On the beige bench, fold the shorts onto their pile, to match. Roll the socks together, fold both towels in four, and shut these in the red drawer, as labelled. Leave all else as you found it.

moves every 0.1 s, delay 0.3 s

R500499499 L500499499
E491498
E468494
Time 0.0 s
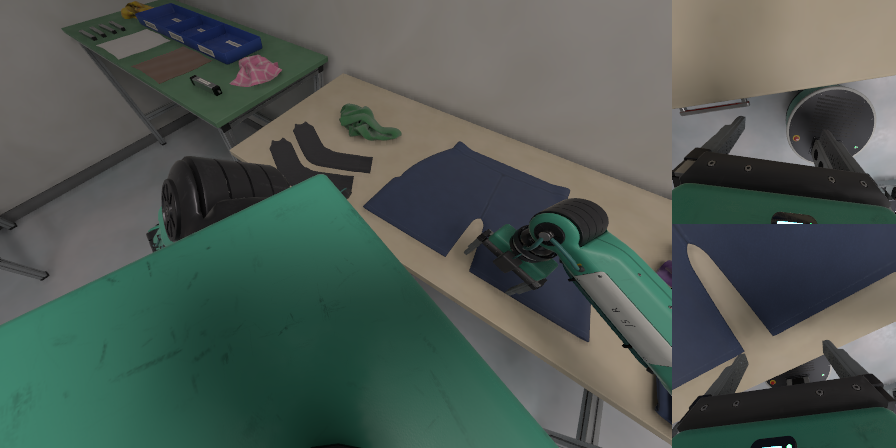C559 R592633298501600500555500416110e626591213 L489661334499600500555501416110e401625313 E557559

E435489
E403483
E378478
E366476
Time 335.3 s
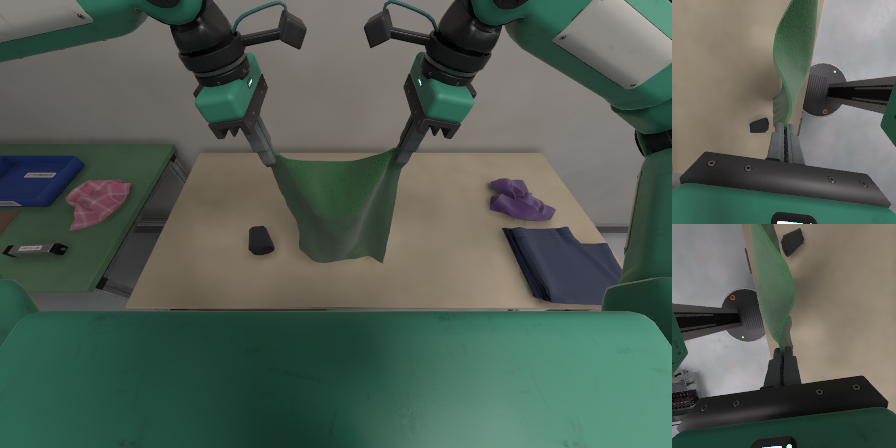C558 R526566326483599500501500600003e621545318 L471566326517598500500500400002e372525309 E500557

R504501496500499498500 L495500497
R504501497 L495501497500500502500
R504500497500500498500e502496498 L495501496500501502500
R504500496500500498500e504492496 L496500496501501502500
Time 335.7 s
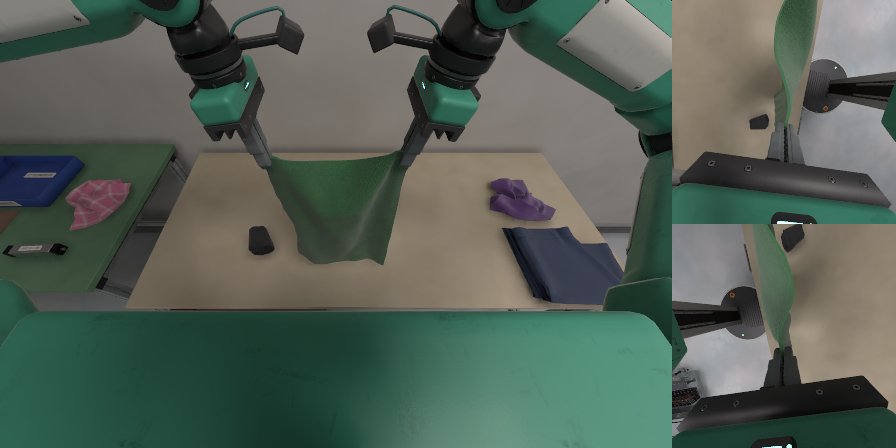C558 R528566325485599500501500600003e622545317 L469566326514599500499500400002e372525309 E500557

R504500496e504492495 L496500496501500502500
R504500496500499499500e503493496 L496500497
Re502496498 L498500498
R501500499
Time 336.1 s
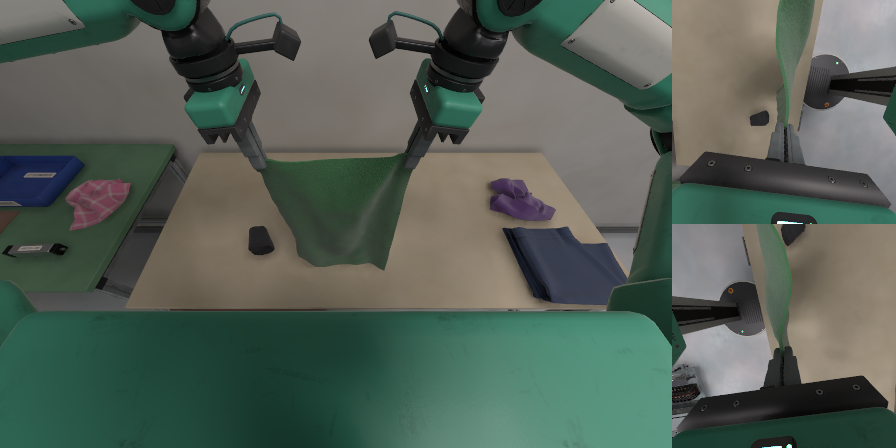C558 R529567324488599500501500600003e623543316 L467567324512599500499500400002e371525308 E500557

hold
hold
hold
hold
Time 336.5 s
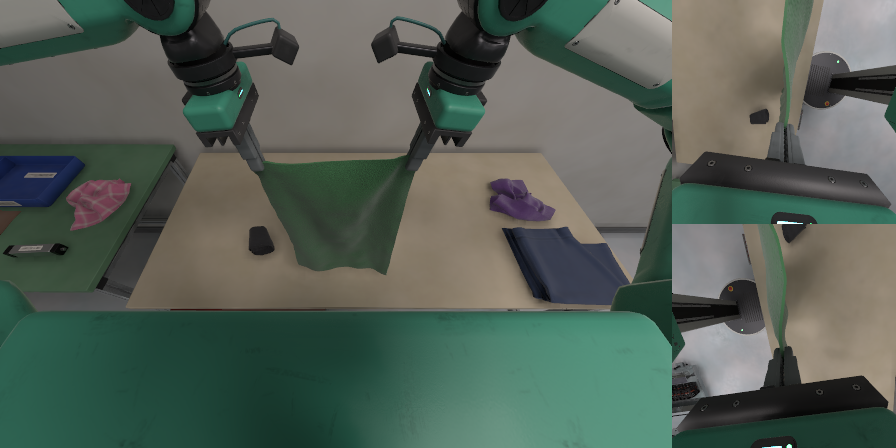C558 R530567324489599500501500600003e624541315 L466567324511599500499500400002e370525307 E500557

hold
hold
hold
hold
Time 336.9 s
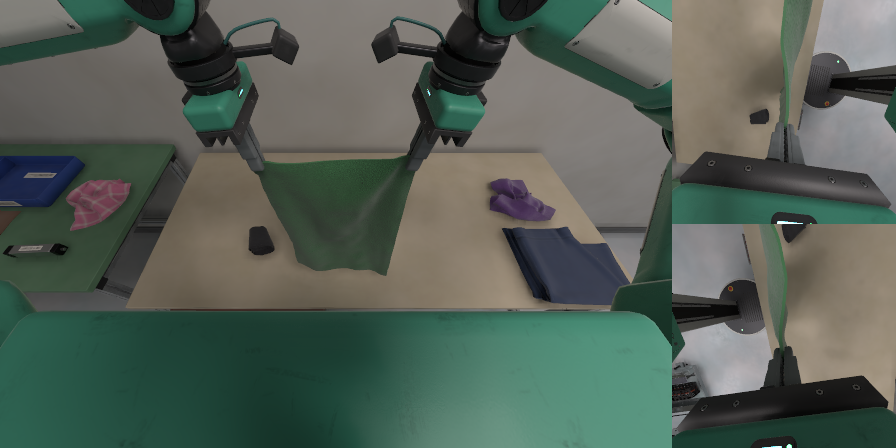C558 R530567324489599500501500600003e624541315 L466567324511599500499500400002e370525307 E500557

hold
hold
hold
hold
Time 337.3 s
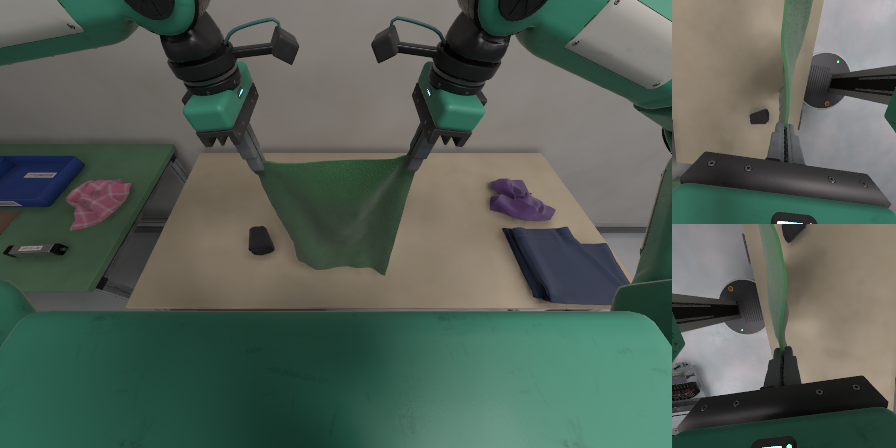C558 R530567324489599500501500600003e624541315 L466567324511599500499500400002e370525307 E500557

hold
hold
hold
hold
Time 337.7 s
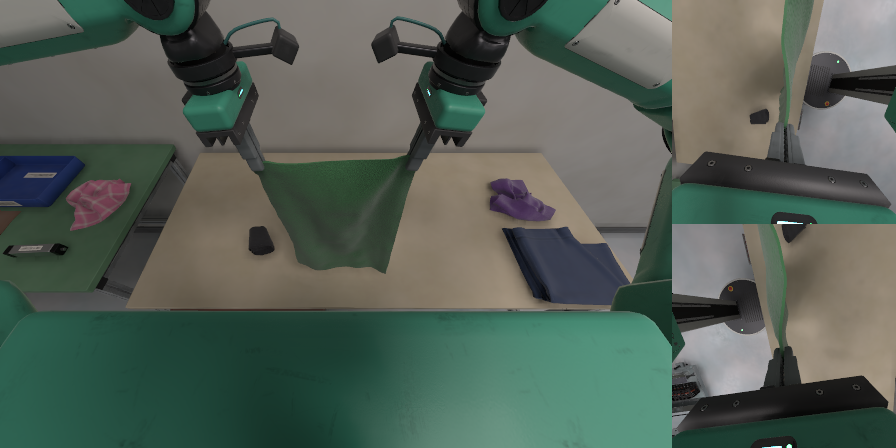C558 R530567324489599500501500600003e624541315 L466567324511599500499500400002e370525307 E500557

hold
hold
hold
hold
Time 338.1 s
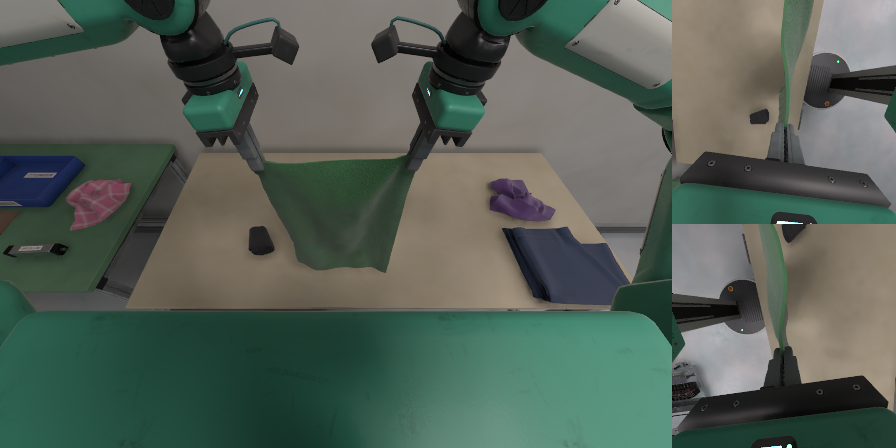C558 R530567324489599500501500600003e624541315 L466567324511599500499500400002e370525307 E500557

hold
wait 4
R500503504 L500504505
R500508512500500499500 L499509512500501501500
R501514519 L499513519
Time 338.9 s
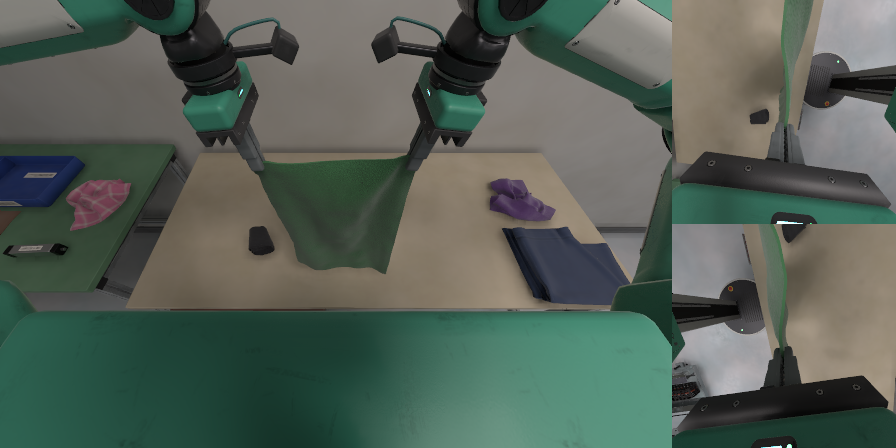C558 R530567324489599500501500600003e624541315 L466567324511599500499500400002e370525307 E500557

R501517524 L500516523
R501517525 L501517525500500500500
R501517525 L501517525e506509508
R501517524 L501517524e505508507
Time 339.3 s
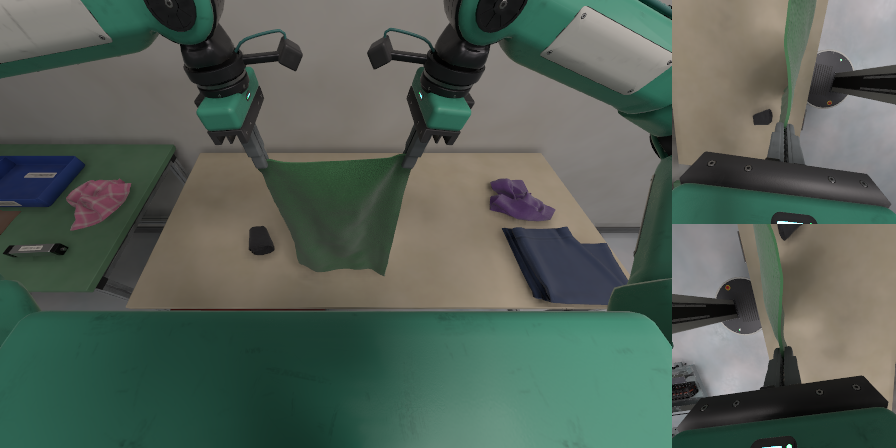C558 R531572330490599500501500600003e624544316 L466572331510599500499500400002e371527309 E500557

R500517525 L500517525e506510508
R500518525 L500517525e507511509
R500519524 L501518524e507511509
R500520523 L501520523e507512509
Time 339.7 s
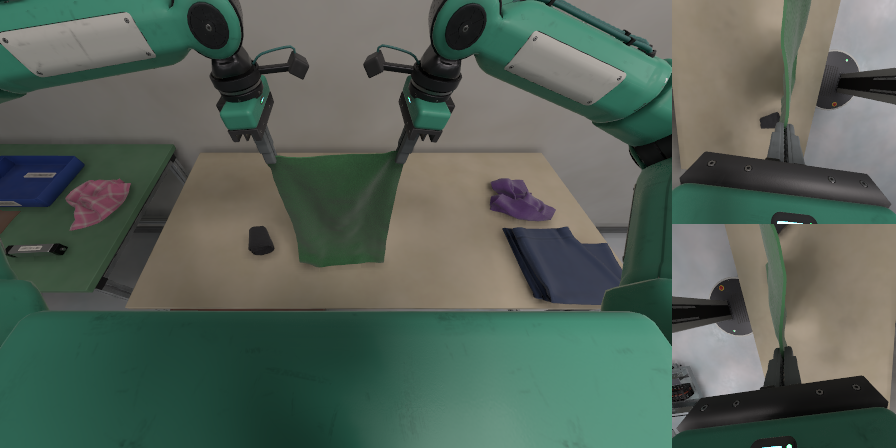C558 R531580342490599500501500600003e623549317 L466580343510600499499499400002e373531312 E500557

R500520523 L500520523e506513508
R501520522 L500520522e507512508
R501521521 L501521522e507512508
R500522521 L501521521e509513509
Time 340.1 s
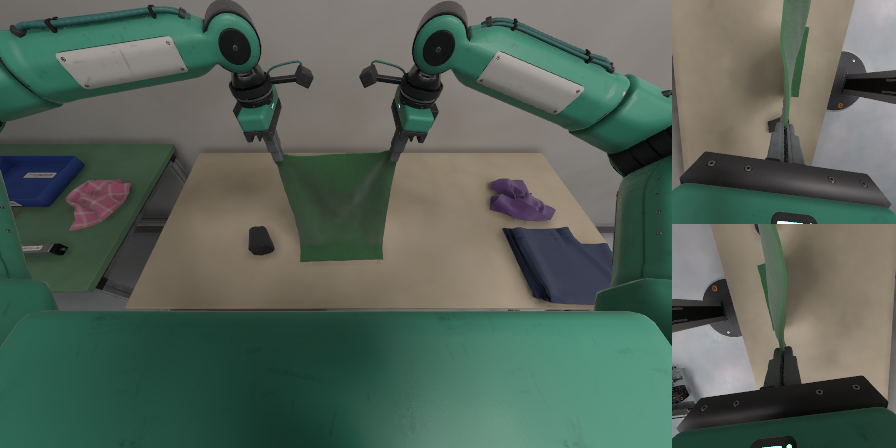C558 R531589353490599500501500600003e621554318 L466589354510600499499499400002e376536316 E500557

R500523521500500500500 L501522521e510512509
R500522521 L501522521e509511508
R501522521 L500522521e511512509
R501521521 L500521521500500499500e510513508
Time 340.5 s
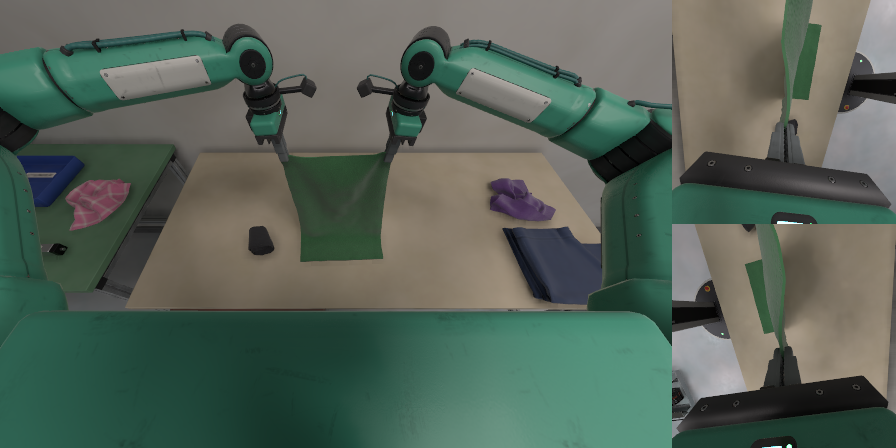C558 R531599363490599499501501600003e618558320 L466599364510600499499500400002e379541319 E500557

R500521521501500500500 L500521521
R500522521 L500522522
R500522522 L501522522
R500522521e486508507 L501521522
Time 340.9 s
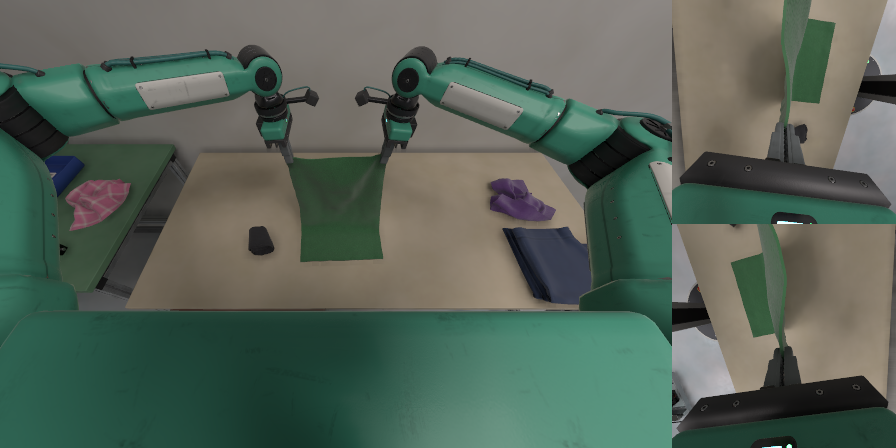C558 R531609373490599499501501600003e615563322 L466609374510599499499499400002e383546323 E500557

R501522521e486507507 L501522522
R500521521e485508507 L500522521
R500522521 L500522521
R500522522 L501520522
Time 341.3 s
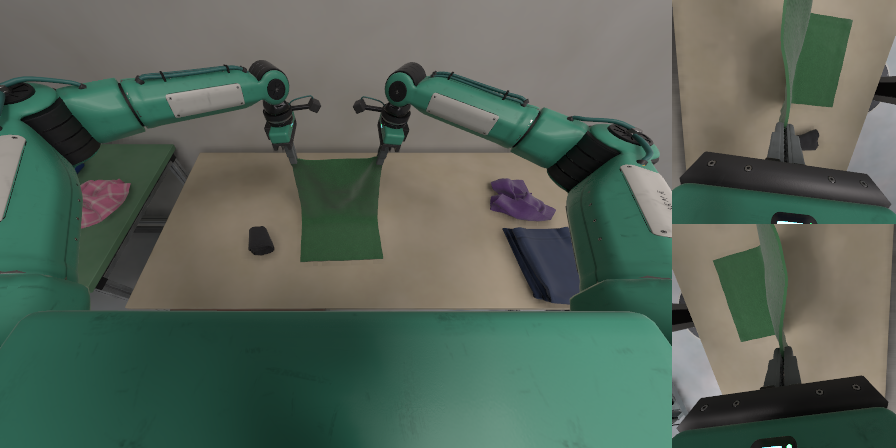C558 R532619383490599499501501600003e610567324 L466619384510599499499499400002e389552326 E500557

R501522522 L501522521
R500522521 L501522522e520513507
R500521520 L500521521e521512507
R500516516 L500515516501500500500
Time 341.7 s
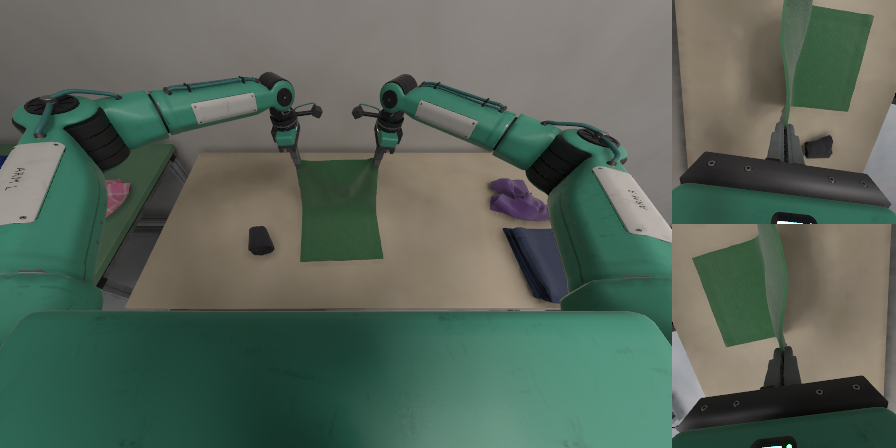C558 R532629394490599499501501600003e604571327 L466629394510599499499499400002e395558329 E500557

R500510510 L500510510
R500504503 L500504504
hold
L501499498
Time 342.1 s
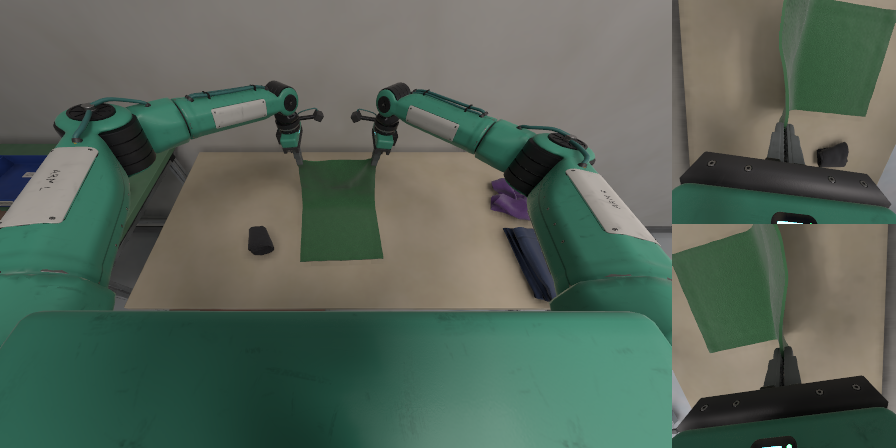C558 R532638402490599499501501600003e597575329 L466638402510600499499499400002e403562332 E500557

R501499499
hold
hold
hold
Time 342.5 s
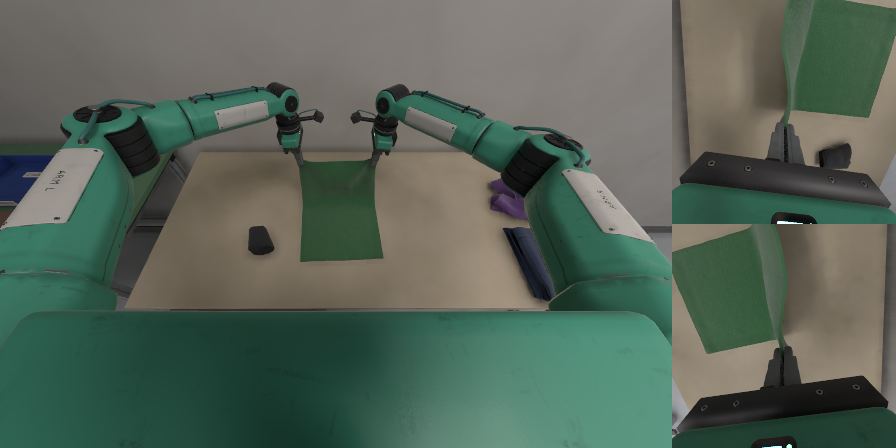C558 R532638403490600500501500600003e596575330 L467638404510600500499500400002e404563332 E500557

hold
hold
hold
hold
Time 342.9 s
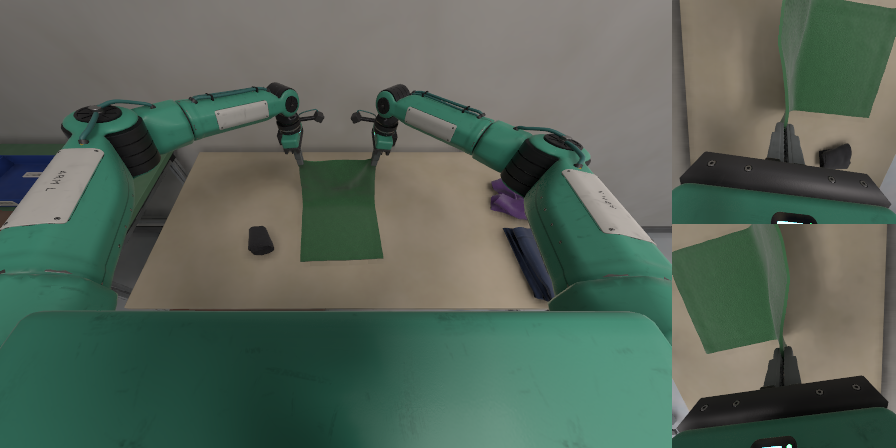C558 R532638403490600500501500600003e596575329 L467638403510600500499500400002e404564332 E500557

hold
R500495493502500500500 L500495492502500500500
R501491486504499499500 L501490484504499501500
R502487479505499499500 L501487476505499501500
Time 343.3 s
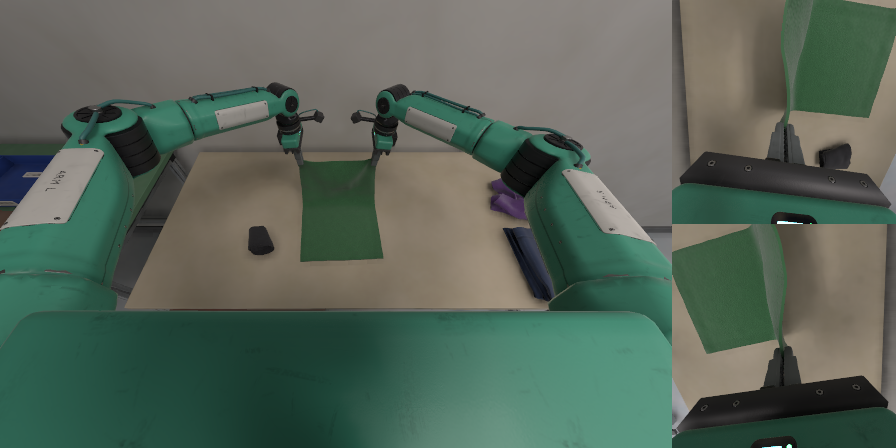C558 R532638403490600500501500600003e596575329 L467638403510600500499500400002e404564332 E500557

R503487475506499499500e522493491 L502487471506499501500
R503490474507498499500e522494490 L502491470507499501500
R503494474508498499500e521498489 L502495471507499502500
R502500474508499499500e521500488 L501501471508499501500
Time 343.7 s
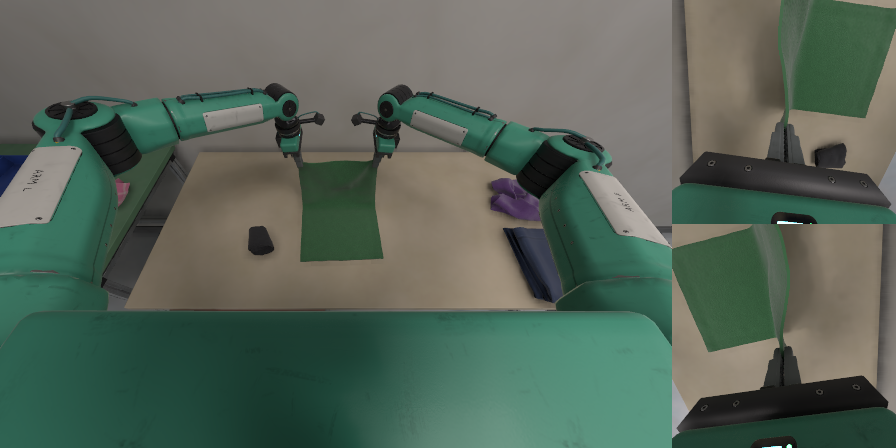C558 R533635396491599506500494600003e602574327 L467635396509599506500506400002e398561330 E500557

R502504474508499500500 L501504471509499500500
R502508474509499500500 L501508471509499500500
R501511473509499500500 L501511471509499500500
R501514473509499501500 L501514472509499500500e492504495
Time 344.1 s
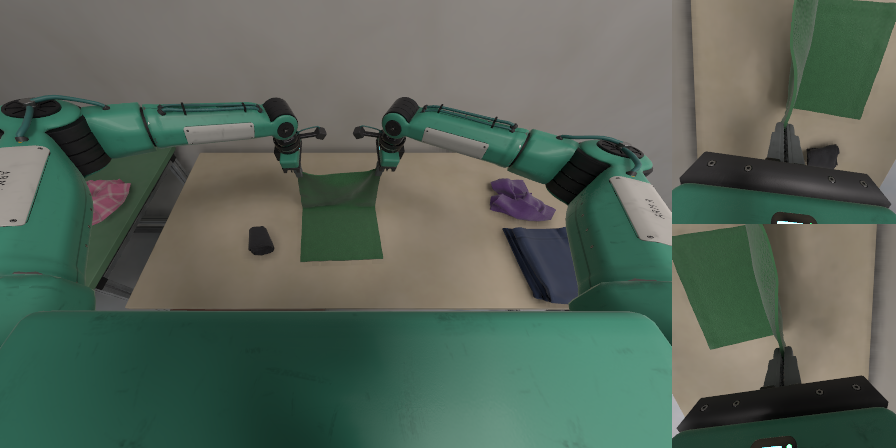C558 R534634385493598518498482598003e612573322 L468634384507598519502519402002e389557326 E500557

R501516475509499501500 L501516473509499500500e494506496
R502517475509500500500 L501516474509499501500e496511497
R501516476509500500500 L500516475509500501500
R501517477509500500500 L500517477509500500500
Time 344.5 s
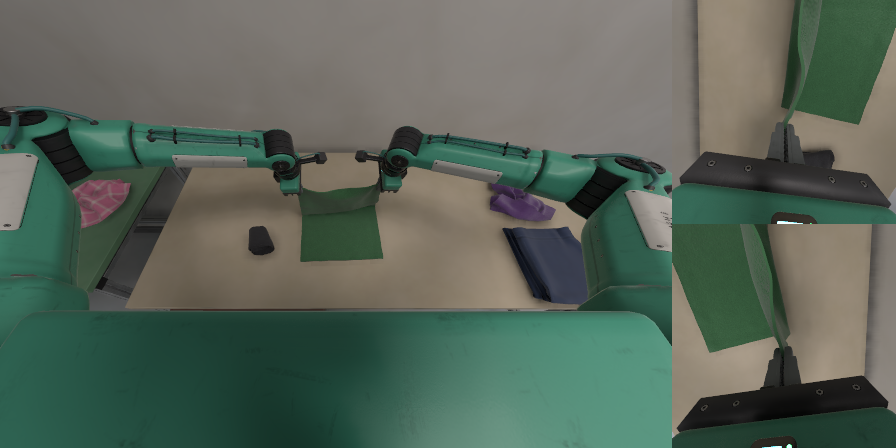C558 R534640374491595531497468595003e621576316 L469640372506594532503532405002e383559323 E500557

R501519477509500500500 L501519477509500500500
R501521477509500500500 L501521478509500500500
R501521478509500500500 L501521479509500500500
R501522479509500501500 L501522480508500500500
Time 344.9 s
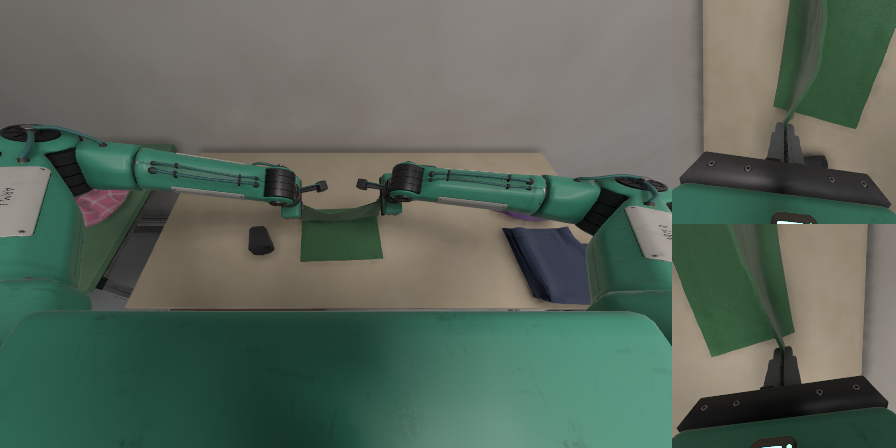C558 R535648364491589544497456590003e626581310 L469648361505589545503545411002e381565321 E500557

R501523480509500501500 L501523480508500500500
R501524481508500500500 L501524481508500500500e506524497
R501524481507500500500 L501524481507500500500
R500524482506500500500 L500524482506500501500
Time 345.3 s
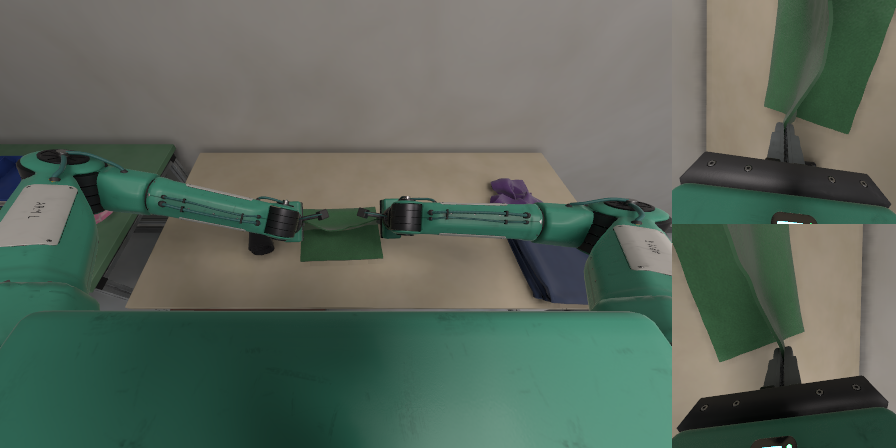C558 R535658355491583555498444583003e628590304 L470658353505583556503556417002e381575320 E500557

R500524483506500500500e498516491 L500524484506500500500
R500519487505500500500 L500519487505500500500
R500513491504500500500 L500513491503499500500
R500507495 L500506496502499500500
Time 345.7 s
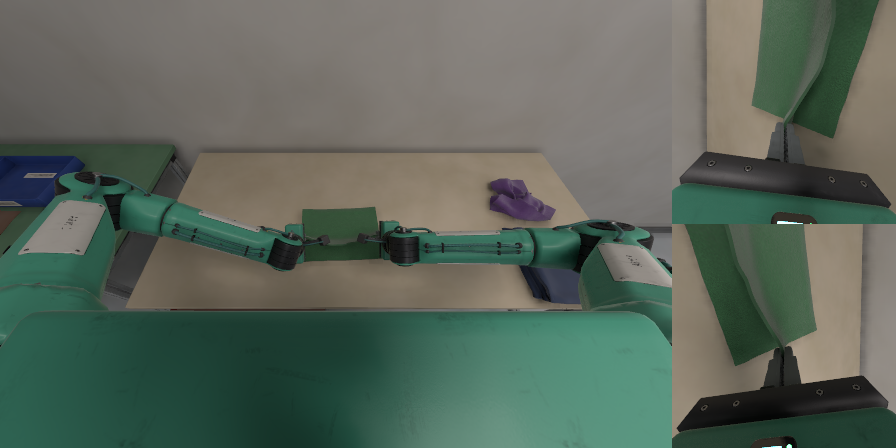C558 R536669348491577563498436577003e628599298 L470669345505577564502564423002e384586318 E500557

L500502498501500500500
hold
hold
hold
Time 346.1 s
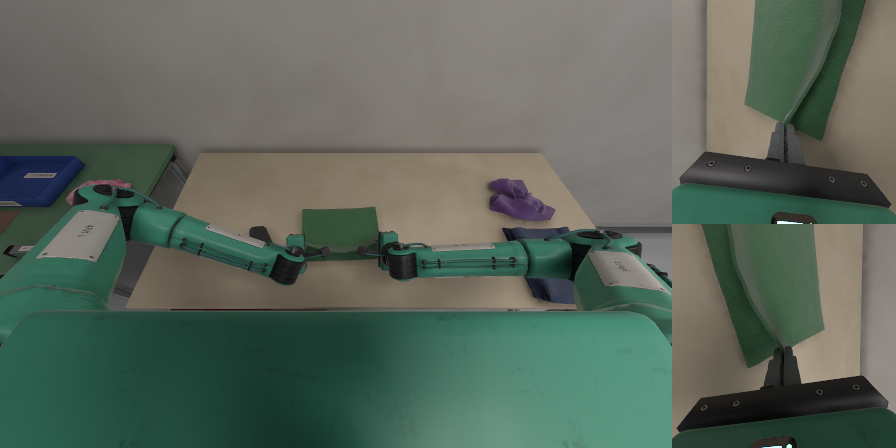C558 R536674345491574567498433574003e628603296 L470674342504574567503567426002e385593316 E500557

hold
L499498500
hold
hold
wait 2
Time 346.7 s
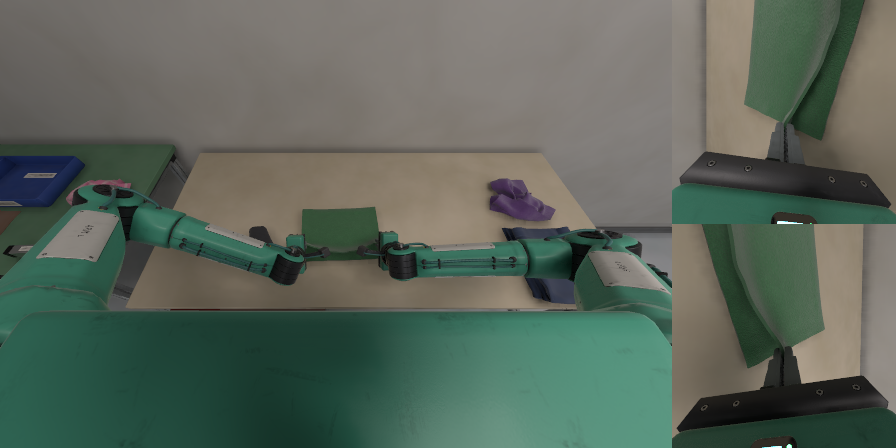C558 R536674345491574567498433574003e628603296 L470674342504574567503567426002e385593316 E500557

R502502497501500500500 L500503496502500500500
R504505495503500500500 L500506493503499500500
R505508492504499499500 L499510489504498501500e507512499
R505511490504499499500 L499513488505498501500
R503513490504500500500 L500515488504499501500
R501514489 L499516489
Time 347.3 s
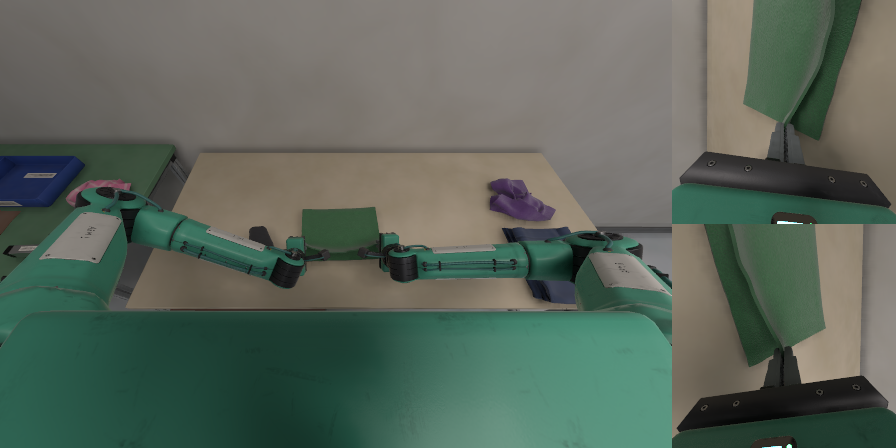C558 R537675344491573568498432573003e628604294 L470676341504573568503568427002e386595315 E500557

R499512491 L499513491
R499509494 L500509494501500500500
hold
R500501498
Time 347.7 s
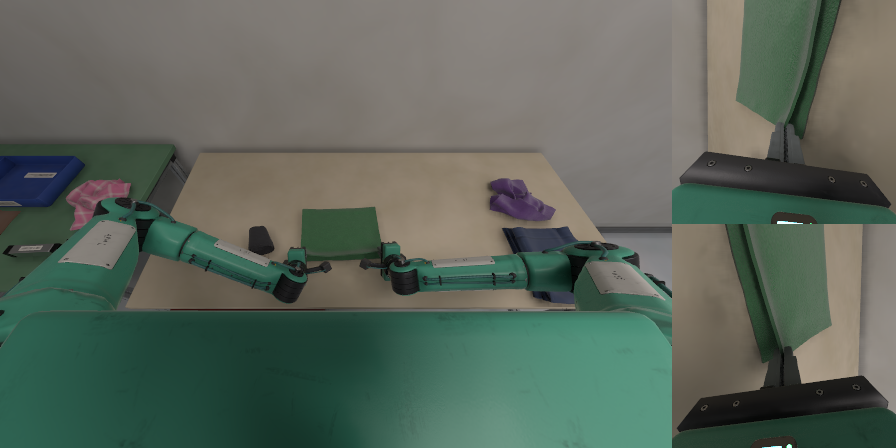C558 R538681340491570571497428570003e628608291 L469682336502570572503572430002e388601314 E500557

L499499499
hold
hold
hold
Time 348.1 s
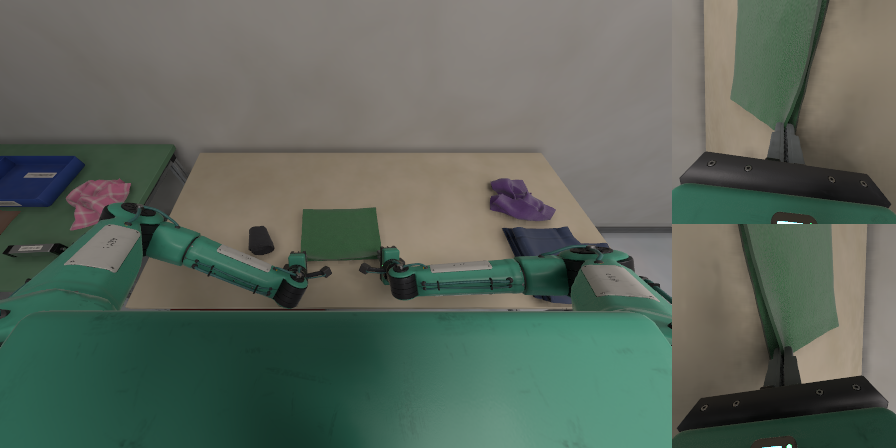C558 R538684338491570571497428570003e628609290 L470685335502569572503572431002e389603313 E500557

R500495502501500499516 L500496502500499500516
R499492503501500499520 L500493502499499500520
R499492495 L500493494e500496502
R499494484500500500503 L500494484500500500503
R500493480 L500493480
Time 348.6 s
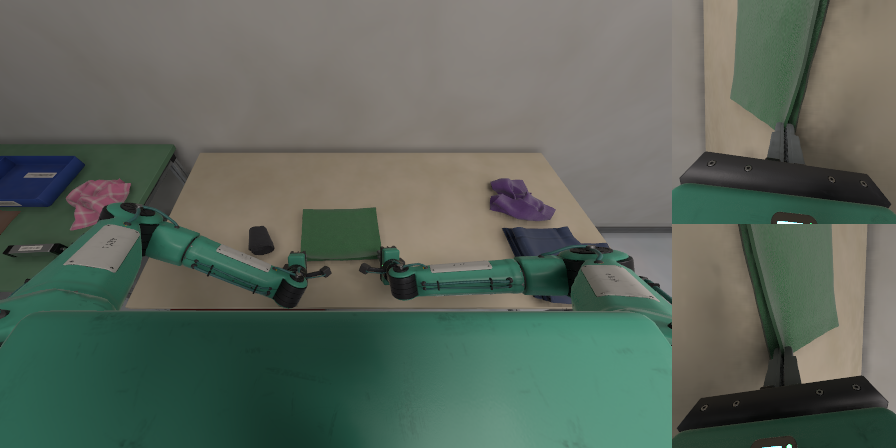C558 R538683339491570571496428570003e628609290 L469684335501569572504572431007e389603313 E500557

R499491481501500500503e503500498 L499491481501500500503
R499488484 L499488484
R500485487500500500503 L499485486500500500503
R500482488 L500482489e499494503
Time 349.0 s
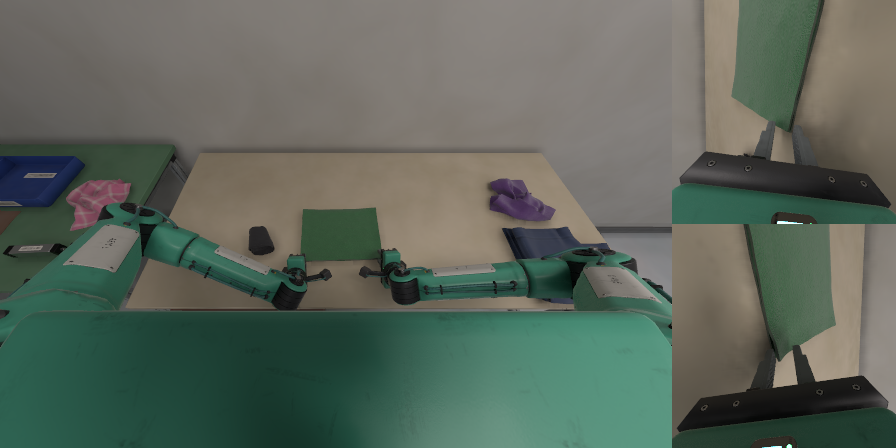C558 R538680334491569571496428569026e629609289 L470682330501570572504572430026e389603313 E500557

R500480489 L500480490
R500483493 L500483493
R500488496 L499488495
R499493498 L499493498
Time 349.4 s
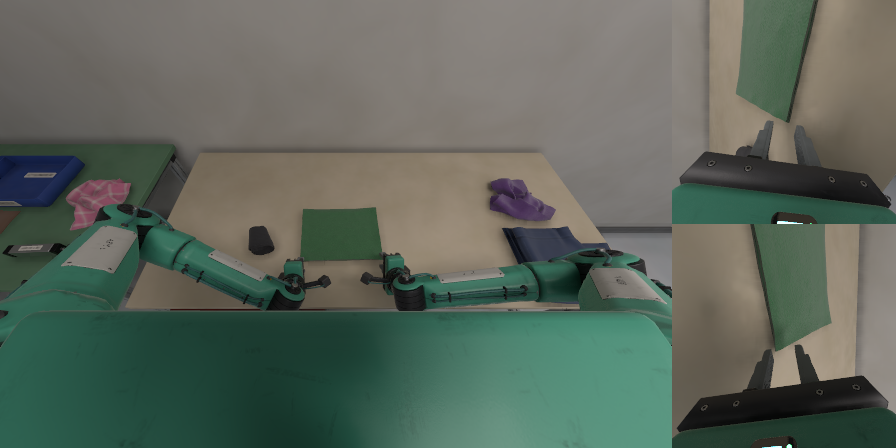C558 R538675329491569572496428569032e631608288 L469676325501570572504572430032e388603312 E500557

hold
hold
hold
R501498499 L496497500498497498504
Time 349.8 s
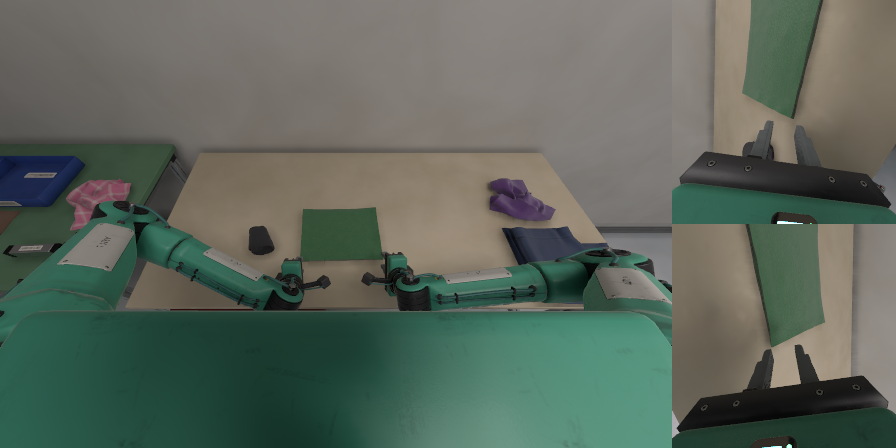C558 R538669326491569572496428569032e632607288 L469670322501570572504572430032e387601313 E500557

R501496499500500500503 L492494501497494496510
R502494498 L488491502495491494500
R502493498 L486490503493489493505
R503493499 L486490504493488492500e481488493
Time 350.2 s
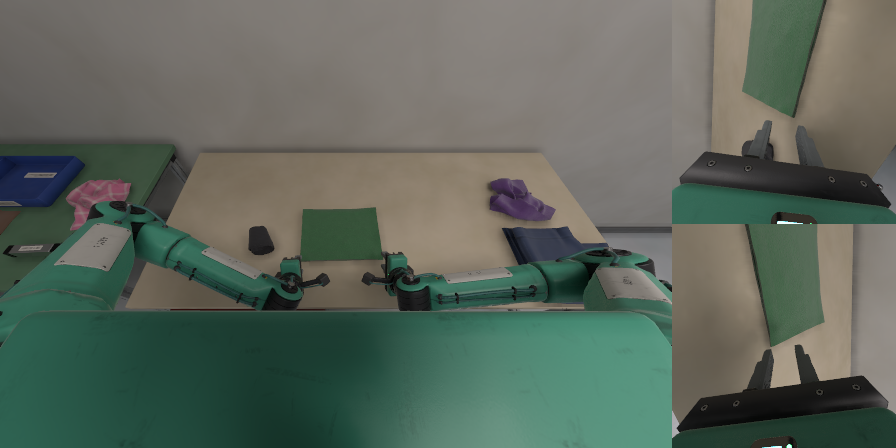C558 R538668326491569572496428569032e632607287 L468669323500571571508570429042e386601312 E500557

R503493499 L486490504494487492506
R502493499 L485490504493487492500
R502493499 L485491504493488492505
R502493498 L486492505493488492500
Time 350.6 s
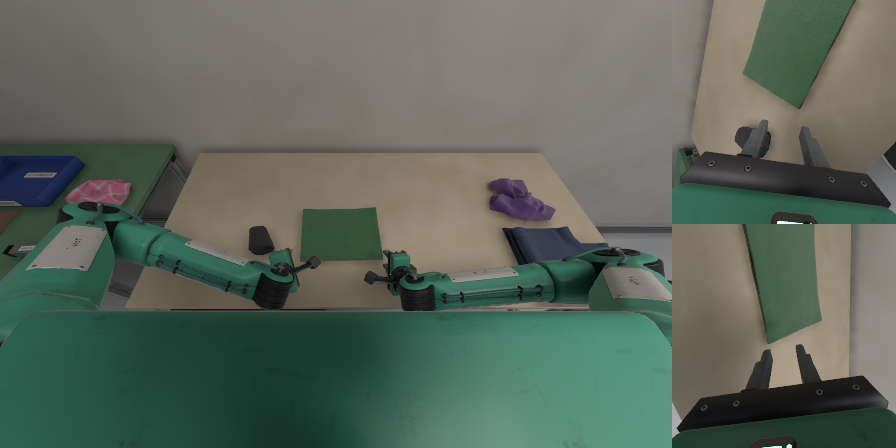C558 R539665326491569572496428569035e634605287 L462665324497577563527561426053e379597309 E500557

R503493498500500500503 L487493505493487492506
R503494499 L487493505493487492500
R502494499 L487494505493488492505
R502494498 L488495505493488492500e488488491
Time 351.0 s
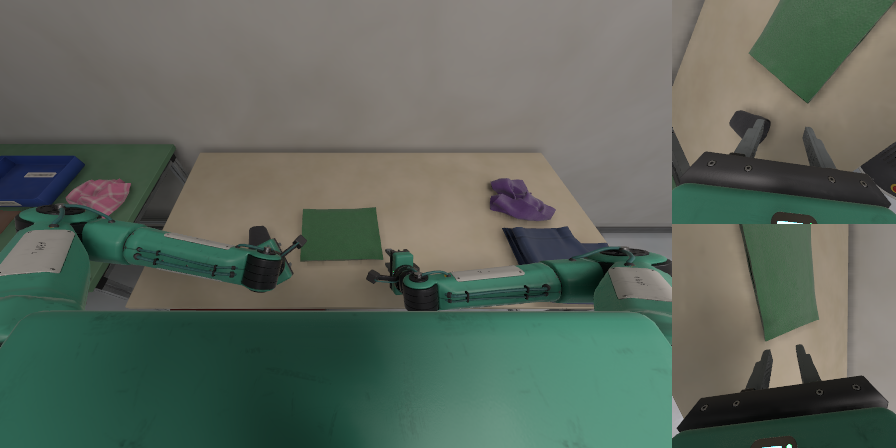C558 R540663325491569572496428569035e635603286 L456661327496584554549549427064e370593304 E500557

R502494498 L488496506493487492506
R502494499 L489496506493488492500
R502494499e501495503 L488497506493488493505
R502494498 L488499506494487494500
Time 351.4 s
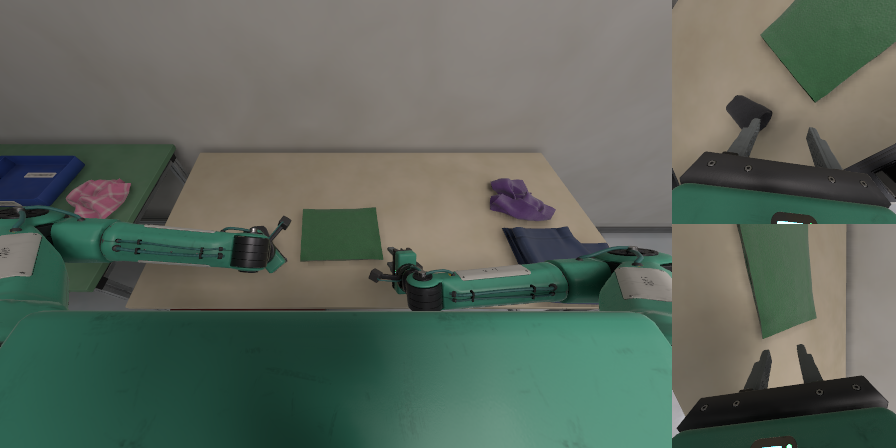C558 R541660325491569571496428569038e636602286 L451659329497590543568534434075e364588299 E500557

R502494498 L489500507494486495504
R502494499 L489500507494485496500
R501495499500500500503 L489499507495485497504
R501495498 L488500507495485497500
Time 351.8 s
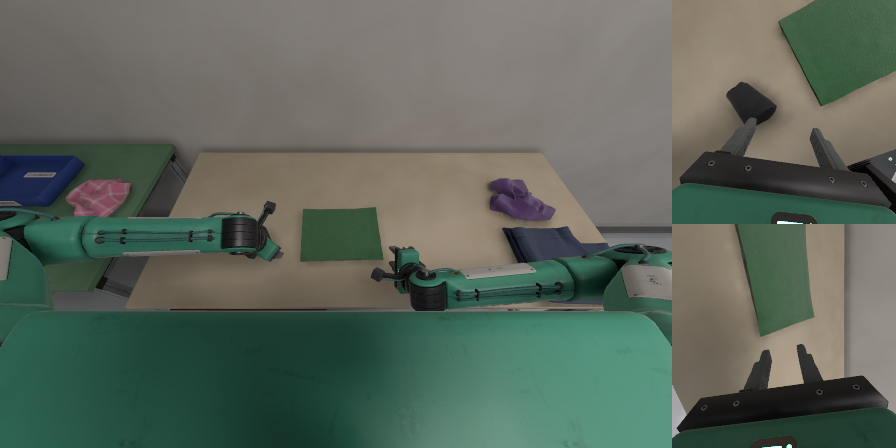C558 R542658325491569571496428569038e637600286 L445658332499594534582520447084e359585295 E500557

R502495498 L489501507495485497504
R502495498 L489501508495485498500e500496502
R502495498 L490500508495485498504
R502495499 L490500509495485498500
